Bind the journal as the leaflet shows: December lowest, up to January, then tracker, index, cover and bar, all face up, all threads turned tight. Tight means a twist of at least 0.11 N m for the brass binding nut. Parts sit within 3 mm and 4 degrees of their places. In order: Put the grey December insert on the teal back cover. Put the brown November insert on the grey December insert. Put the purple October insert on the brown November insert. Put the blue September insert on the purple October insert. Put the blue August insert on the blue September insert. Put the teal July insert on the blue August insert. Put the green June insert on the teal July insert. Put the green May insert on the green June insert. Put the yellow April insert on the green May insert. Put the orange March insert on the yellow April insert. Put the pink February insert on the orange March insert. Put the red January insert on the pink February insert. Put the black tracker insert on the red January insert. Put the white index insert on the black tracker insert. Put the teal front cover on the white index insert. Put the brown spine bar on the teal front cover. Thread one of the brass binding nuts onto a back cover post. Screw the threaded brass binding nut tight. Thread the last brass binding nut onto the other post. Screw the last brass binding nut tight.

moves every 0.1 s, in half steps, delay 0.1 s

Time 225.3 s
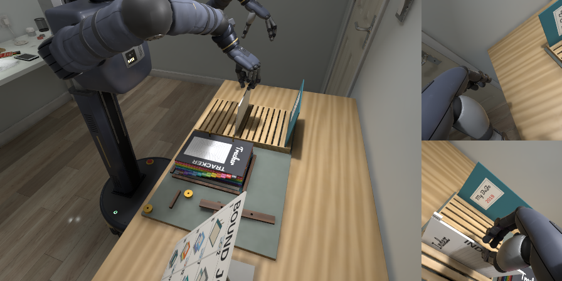C541 R527599437500600500594500467007t515536624i524558625m506558625r490540566l479539559e467528376 L545582510500600500404500529096t515512623i521394624m504394625r488393622l472396602e489578576

R500514500
R498512501
R496510501
R496512501
R497512500
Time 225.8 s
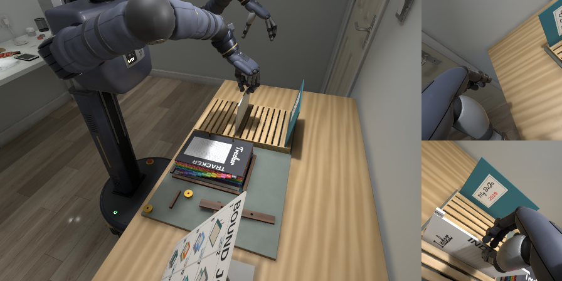C541 R526603438500600500594500467007t515536624i524558625m506558625r490540566l479539559e468530376 L545582510500600500404500529096t515512623i521394624m504394625r488393622l472396602e489578576

hold
R500502500
hold
hold
Rt500504500i500496500m500495500
Rt500505500i500495500
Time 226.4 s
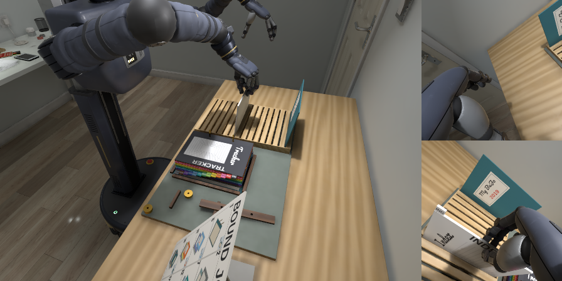C541 R526605438500600500594500467007t515536624i524558625m507558625r490540566l479539559e468531377 L545582510500600500404500529096t515512623i521394624m504394625r488393622l472396602e489578576

Rt500505500i500495500m500494500
Rt500501500m500499500
Rt502514494i498494497m499493496r500500499l500500499
Rt503528487i497488494m498488492r500500497l501500497
Rt505536481i496484492m498483490
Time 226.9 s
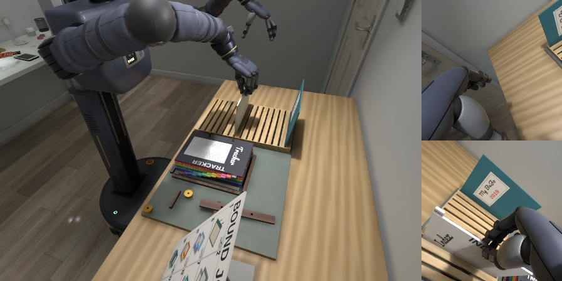C541 R526605438500600500594500467000t515539624i524554625m506553625r490540566l478539559e468531377 L545582510500600500404500529096t515512623i521394624m504394625r488393622l472396602e489578576

Rr500500497l501501497
Rr500500497l501500498
Rl500500498
Rr500500497l500500498
Rl502498503
Rl502498503
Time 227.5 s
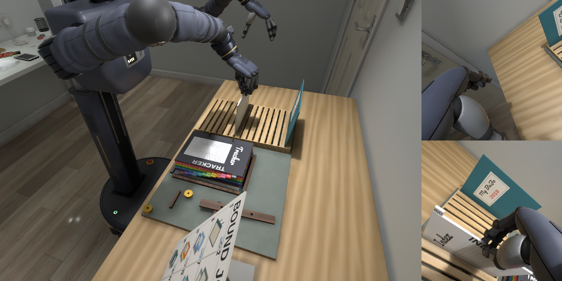C541 R526605438500600500594500467000t516540624i526553625m507553625r490540561l479540554e468531377 L545582510500600500404500529096t515512623i521394624m504394625r488393622l472396602e489578576

hold
Rl502498503
hold
Rl502498503
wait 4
R500492500
R500480500
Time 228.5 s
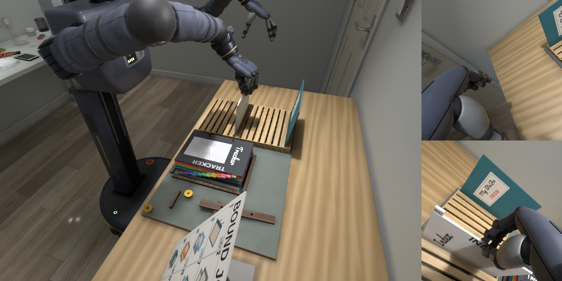C541 R526605438500600500594500467000t516540624i526553625m507553625r490540560l481535560e468531377 L545582510500600500404500529096t515512623i521394624m504394625r488393622l472396602e489578576

R499462498e489476498
R499444498e484468499
R498422501e480462497
R498406501e476458498
R500394500e474456499
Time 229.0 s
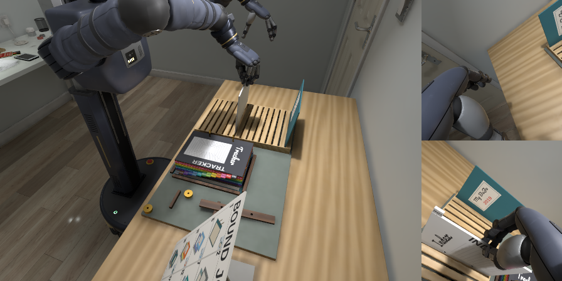C541 R526593438500600500594500467000t516540624i526553625m507553625r490540560l481535560e465525376 L545582510500600500404500529096t515512623i521394624m504394625r488393622l472396602e489578576

R500390500e474458502
R500390500e475460507
R498396497500502500500e476464508
R495412486502506503500e480470503
R491436474504512509500e482480496
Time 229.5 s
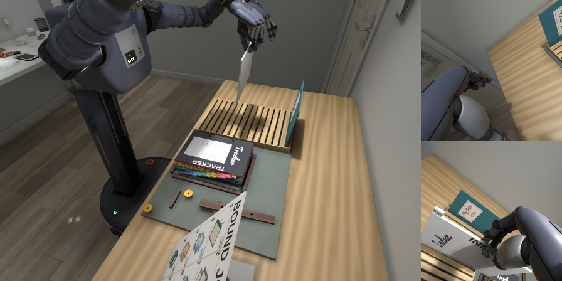C541 R526564437500600500594500466000t516540624i526553625m507553625r490540560l481535560e458514377 L545582510500600500404500529096t515512623i521394624m504394625r488393622l472396602e489578576

R484468459506518515500e484492485
R479492446509524518500
R476508438510528520500
R473514435510528520500
R473516435513528520500
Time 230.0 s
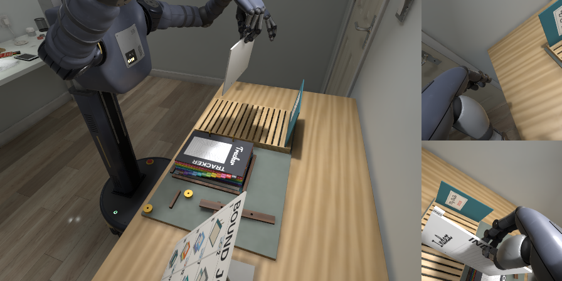C541 R521556428489599507587513452000t516540624i526553625m507553625r490540560l481535560e454512372 L545582510500600500404500529096t515512623i521394624m504394625r488393622l472396602e489578576

R473516435515528519500
R474518437515528519500e476516458
R474520437515528516500e473516458
R473520435515528516500e471520455
R472520433518528517500
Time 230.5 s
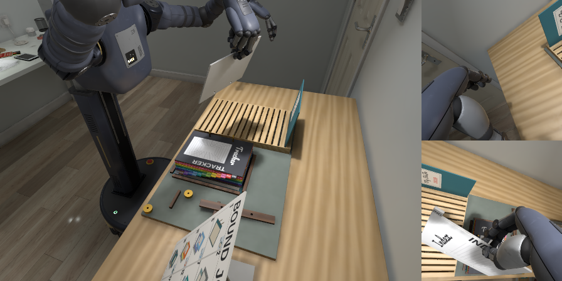C541 R513561410475593526566536434000t516540624i526553625m507553625r490540560l481535560e448517360 L545582510500600500404500529096t515512623i521394624m504394625r488393622l472396602e489578576

R472518433519528515500
R472516433518528514500
R472516436520528513500
R470518437520528513500
R469524436520528510500e453530458
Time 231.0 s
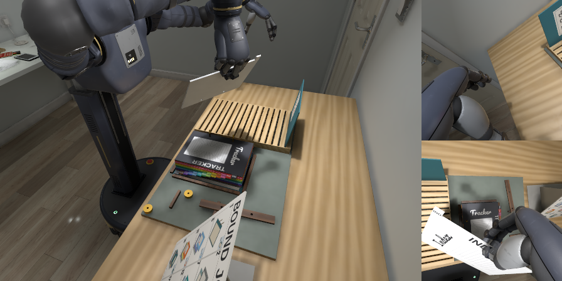C541 R505566393473583549541556428000t516540624i526553625m507553625r490540560l481535560e439525347 L545582510500600500404500529096t515512623i521394624m504394625r488393622l472396602e489578576

R470532435522528509500e447534457
R470542435522528509500e446542458
R468552434523528507500e443548461
R469554436522528506500e441548465
R468548439521528504500e440544470
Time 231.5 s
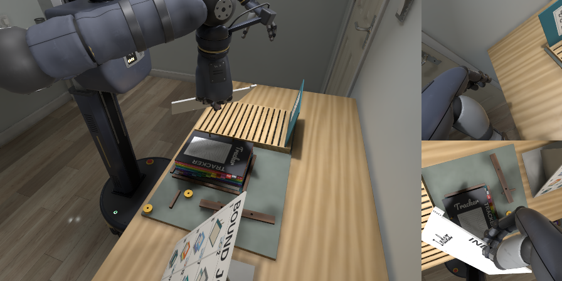C541 R497575376483569571517573433000t516540624i526553625m507553625r490540560l481535560e424536336 L545582510500600500404500529096t515512623i521394624m504394625r488393622l472396602e489578576

R471544442522528503500
R474542449524528502500
R481542465523528500500
R488542481523528500500
R492542493523528497500
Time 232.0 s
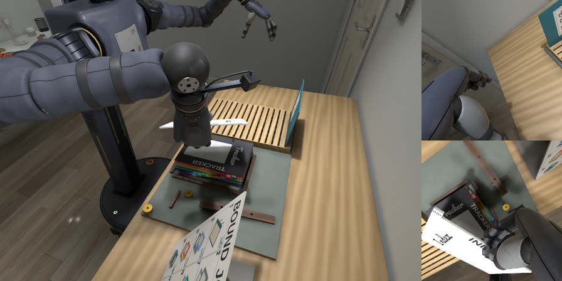C541 R491587363503552586499586448000t516540624i526553625m507553625r490540560l481535560e409547330 L545582510500600500404500529096t515512623i521394624m504394625r488393622l472396602e489578576

R493544498523528497500
R494546499524528495500
R496550498525526493500
R497554500525518493500
R498556501525512493500
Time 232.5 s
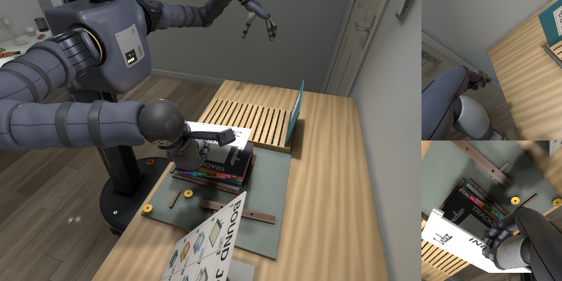C541 R490599362527531591492595470000t516540624i526553625m507553625r490540560l481535560e398556328 L545582510500600500404500529096t515512623i521394624m504394625r488393622l472396602e489578576

R500548500522506493500
R499534498515502494500
R499516498
hold
R498498501500500500500
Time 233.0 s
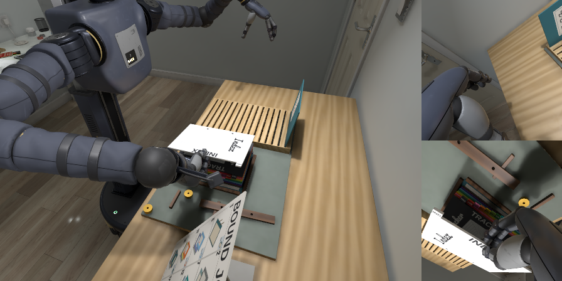C541 R490609362533514593496599487000t516540624i526553625m507553625r490540560l481535560e396560328 L545582510500600500404500529096t515512623i521394624m504394625r488393622l472396602e489578576

hold
R500500500
hold
R501502504503500500500
R503506510504500502500
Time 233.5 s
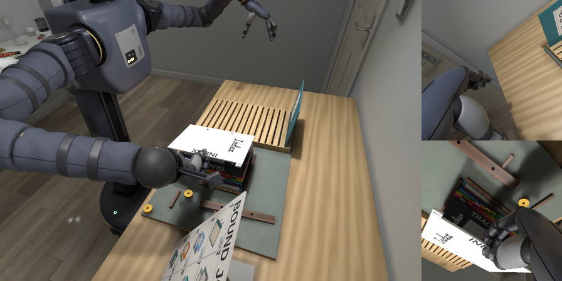C541 R490609362533514593495599486000t516540624i526553625m507553625r490540560l481535560e396560328 L545582510500600500404500529096t515512623i521394624m504394625r488393622l472396602e489578576

R505512519505498504500
R507518525506498505500e521498501
R508520527505498504500e518498501
R507516522e516502501
R504516515502500499500e508504501
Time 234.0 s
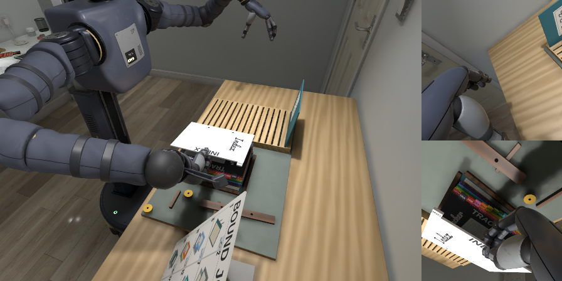C541 R492612367532511594493599491000t516540624i526553625m507553625r490540560l481535560e400560328 L545582510500600500404500529096t515512623i521394624m504394625r488393622l472396602e489578576

R501516504502500499500e506504501
R500516500e506504501
R500516500e507504500
R501516502e506502501
R500512503
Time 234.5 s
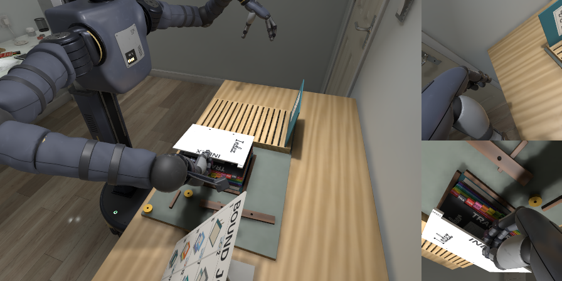C541 R493617369531510594493599492000t516540624i526553625m507553625r490540560l481535560e402561328 L545582510500600500404500529096t515512623i521394624m504394625r488393622l472396602e489578576

R498506501
R500502500
R500500500
hold
hold
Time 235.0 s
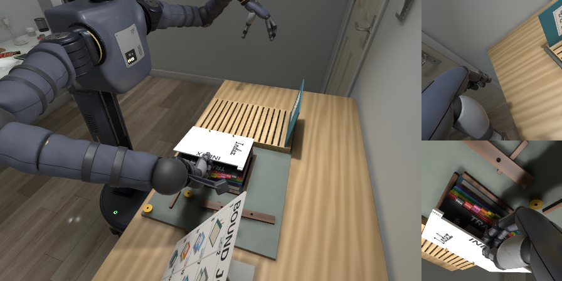C541 R493619369531510594493599492000t516540624i526553625m507553625r490540560l481535560e402561328 L545582510500600500404500529096t515512623i521394624m504394625r488393622l472396602e489578576

R501500502497500500500t502518493i497492497m499491496l500499501
R501500504493500500500t500501500i500499500m500499500l500501500
R502498509487502502500t500499500i500501500m500501500l500501500
R503498510479502506500t500498500i500503500m500503500l501500500
R503498510472500506500t500498499i500503499m500503499l501500500
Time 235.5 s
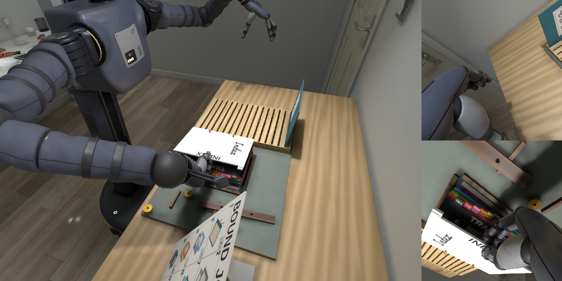C541 R493619369532515593492599486001t516538625i526553625m508554626r490540559l480535560e402560328 L545582509500600500404500529096t515512623i521394624m504394625r488393622l472396602e489578576

R502498506468500507500i500502500
R500502500464502509500t500499500
R498508494464502509500i500501500
R496510488473500508500
R494508485480500507500
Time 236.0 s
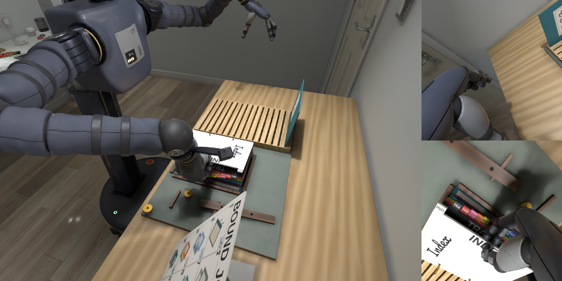C541 R493621369530547583484588456006t516536624i526557625m508557625r490540559l481535560e404557328 L545582510500600500404500529096t515512623i521394624m504394625r488393622l472396602e489578576

R493502480i500499500
R491496479i500499500
R493480480500500500500e487492500
R495464486i499500500m499501500r500500502l500501500e487490500
R497460492i498501500r500500504l499502499e490492500
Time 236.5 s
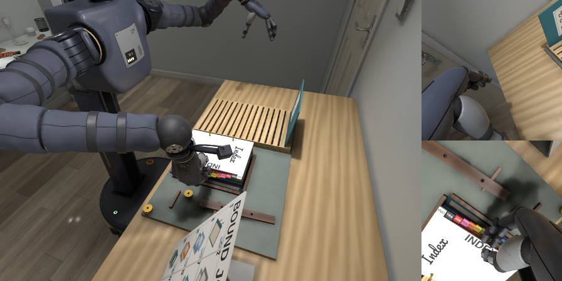C541 R491619364529553580482585451006t516536624i526557625m508557625r490540559l481535560e403555328 L545582509500600500404500529096t515512623i521394624m504394625r488393622l472396602e489578576

R498466497t499500500l499503500e493494500
R500480497r500501503l499502499e498492501
Rr500500502l500501500e500500500
Rr500500502l500501500
Rl500501500
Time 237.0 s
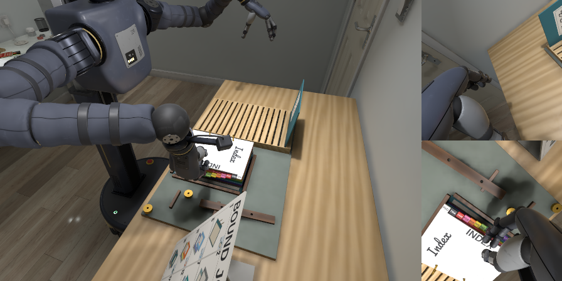C541 R491613363529553580482585451007t515536624i524558625m507558625r490541564l479538559e401554328 L545582510500600500404500529096t515512623i521394624m504394625r488393622l472396602e489578576

R498500501r500500502l500501500
R500496507497496500500
R505490514493490500500
R508482524486482501500
R511476534481476502500
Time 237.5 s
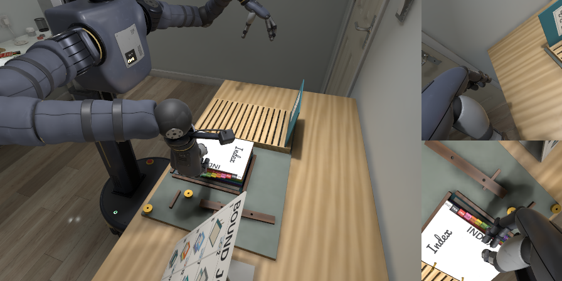C541 R491612365525556579484583447007t515536624i524558625m507558625r490541566l479539560e403553328 L545582510500600500404500529096t515512623i521394624m504394625r488393622l472396602e489578576

R513472540478472501500
R513470543478472501500
R513470543478472501500e548464514
R511472542478470501500e551462517
R513470543478470501500e550464520
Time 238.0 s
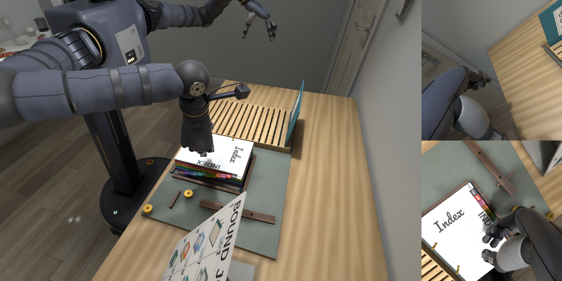C541 R494605376505571570500570429007t515536624i524558625m507558625r490541566l479539560e414546331 L545582510500600500404500529096t515512623i521394624m504394625r488393622l472396602e489578576

R514470545478470501500e553466523
R518472544477470500500e556466528
R526472541479470499500e556466530
R538474537481470495500e557468535
R551476534482470493500
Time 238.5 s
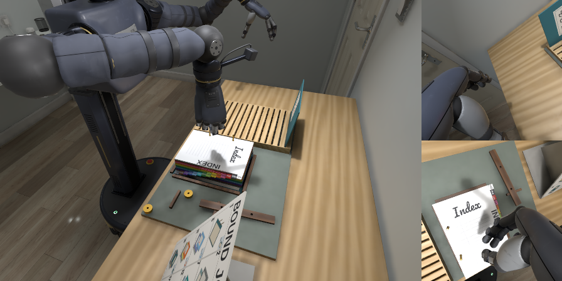C541 R498598386487584553521555419007t515536624i524558625m507558625r490541566l479539560e429537337 L545582510500600500404500529096t515512623i521394624m504394625r488393622l472396602e489578576

R560476532483472491500
R563476533484470489500
R564476534483470488500
R565476533482470489500
R565476533482470489500
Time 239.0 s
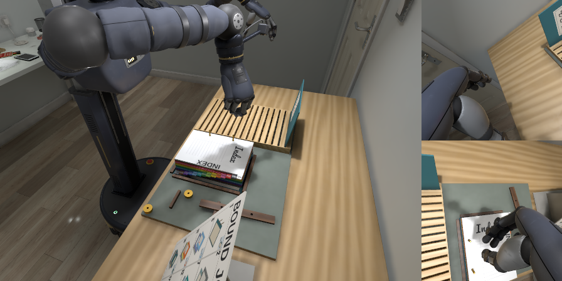C541 R515592394483592534548538421007t515536624i524558625m507558625r490541566l479539560e444531348 L545582510500600500404500529096t515512623i521394624m504394625r488393622l472396602e489578576

R564478534483470488500e542482549
R564480534483470488500e539484548
R567482535483470488500e540490550
R576492540486470488500e546502553
R585500543489470486500e547512555
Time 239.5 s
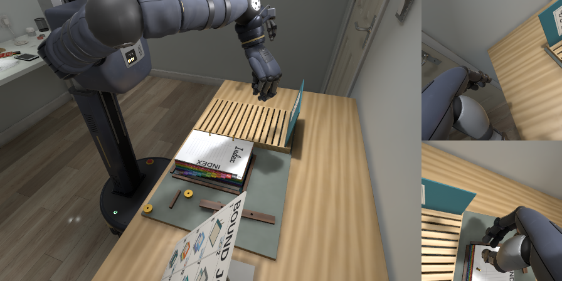C541 R533586403485598514572520434007t515536624i524558625m507558625r490541566l479539560e456527362 L545582510500600500404500529096t515512623i521394624m504394625r488393622l472396602e489578576

R591506547492470486500e548518556
R594510547492470486500e546526558
R592512548492470486500e544530562
R589512548494472485500e540532563
R575514543495476486500
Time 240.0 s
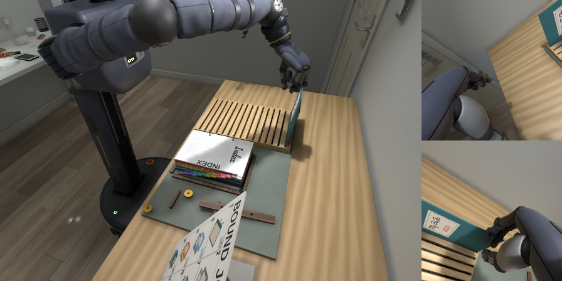C541 R558589415494600502590506456007t515536624i524558625m507558625r490541566l479539560e469532378 L545582510500600500404500529096t515512623i521394624m504394625r488393622l472396602e489578576

R558518536496482491500
R535518526498490494500
R515514514
R504506505
hold
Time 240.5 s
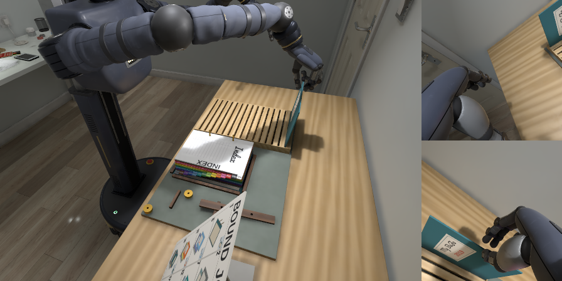C541 R569593422500600499594500466007t515536624i524558625m507558625r490541566l479539560e476539389 L545582510500600500404500529096t515512623i521394624m504394625r488393622l472396602e489578576

hold
hold
R500510497
R501520494502500499500
R501524494
R500520497
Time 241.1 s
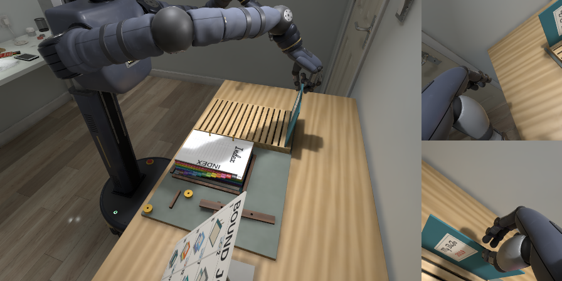C541 R569595422500600500594500466007t515536624i524558625m507558625r490541566l479539560e476540389 L545582510500600500404500529096t515512623i521394624m504394625r488393622l472396602e489578576

R498516501
R497514502
R496512501
R497512500
hold
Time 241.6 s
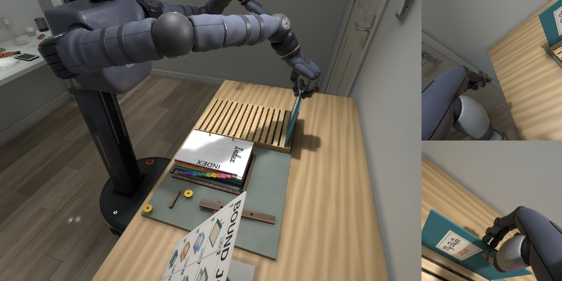C541 R569599422500600500594500466007t515536624i524558625m507558625r490541566l479539560e476542388 L545582510500600500404500529096t515512623i521394624m504394625r488393622l472396602e489578576

R500502500
hold
hold
Rt500505500i499497500m499495500
hold
Rt500505500i500496500m500495500
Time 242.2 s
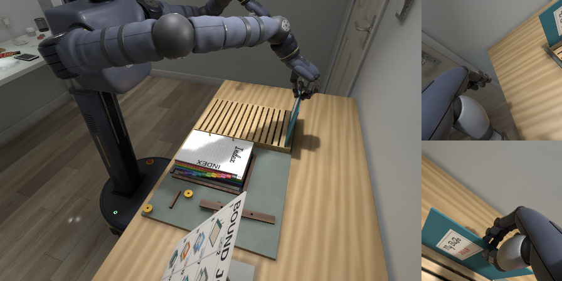C541 R569600422500600500594500466003t515538624i524556625m506556625r490541566l479539560e476543388 L545582510500600500404500529096t515512623i521394624m504394625r488393622l472396602e489578576

Rt500500499i500496501m501500500
Rt500502500i500499501m500499500
Rt502515495i498495498m499494497r500500498l500500499
Rt503529487i497489494m498487493r500500497l501500497
Rt505536480i496484491m498483490
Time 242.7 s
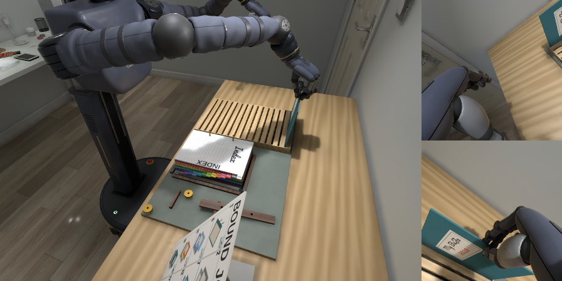C541 R569600422500600500594500466000t515541624i523554626m506554625r490541565l479539559e476543388 L545582510500600500404500529096t515512623i521394624m504394625r488393622l472396602e489578576

Rt505534481r500500497l501501497
Rt505533482i497483492m499482490r500500497l501500497
Rl500500498
Rr500500497l500500498
hold
Rl502498503
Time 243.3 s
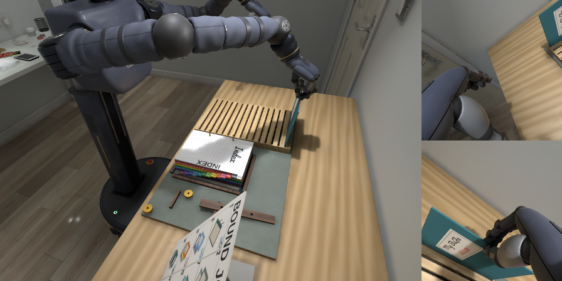C541 R569600422500600500594500466000t515542624i523554625m507554625r491540560l479539554e476543388 L545582510500600500404500529096t515512623i521394624m504394625r488393622l472396602e489578576

hold
hold
Rl502498503
Rl502498503
Rl502498503
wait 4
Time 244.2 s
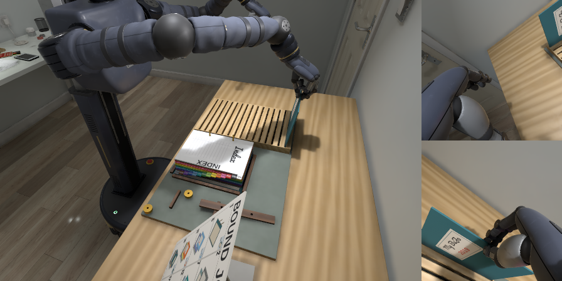C541 R569600422500600500594500466000t515542624i523554625m507554625r491540559l482534560e476543388 L545582510500600500404500529096t515512623i521394624m504394625r488393622l472396602e489578576

R500490500
R500480500
R500462500e496478505
R500444500e493468508
R497422500
R498404501
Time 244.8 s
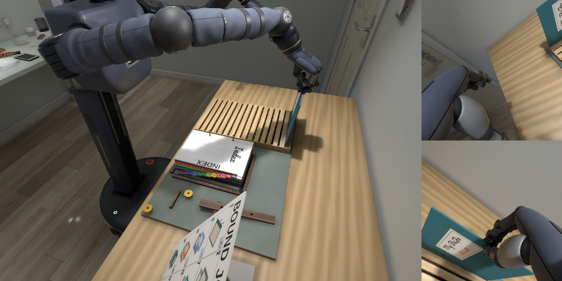C541 R569593422500600500594500466000t515542624i523554625m507554625r491540559l482534560e476539389 L545582510500600500404500529096t515512623i521394624m504394625r488393622l472396602e489578576

R500394500
R500390500
R497390500
R496394498
R487414490501506504500
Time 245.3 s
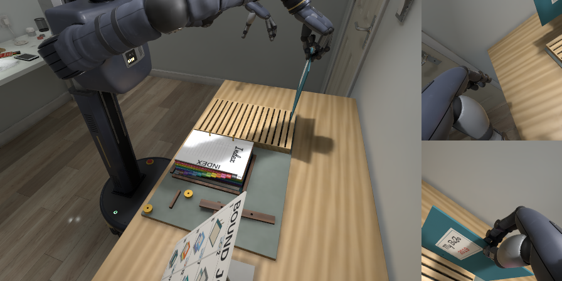C541 R569565422500600500594500466000t515542624i523554625m507554625r491540559l482534560e474529394 L545582510500600500404500529096t515512623i521394624m504394625r488393622l472396602e489578576

R476438478504512509500
R459468463506518515500
R448492452509524518500
R440508445510528520500e477484447
R436514443513528520500
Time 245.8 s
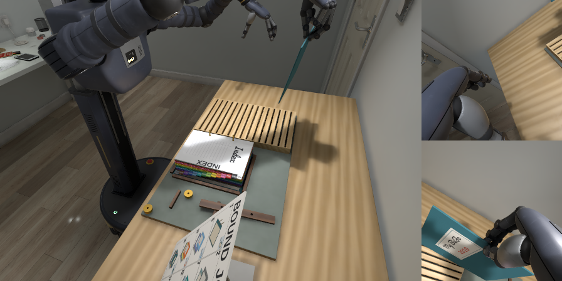C541 R560552415491599505588510455000t515542624i523554625m507554625r491540559l482534560e471523394 L545582510500600500404500529096t515512623i521394624m504394625r488393622l472396602e489578576

R435516444513528520500
R436518446515528519500
R438520444515528519500
R438522444516528518500
R438524444518528517500e465510434
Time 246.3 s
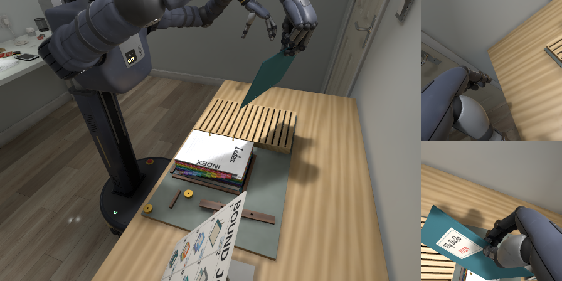C541 R543556401478595522570531436000t515542624i523554625m507554625r491540559l482534560e463522376 L545582510500600500404500529096t515512623i521394624m504394625r488393622l472396602e489578576

R435526444518528517500e462512433
R434528442518528517500e456518433
R435530444519528515500e454522432
R435528444521528514500e446526433
R436528446521528511500e443528435
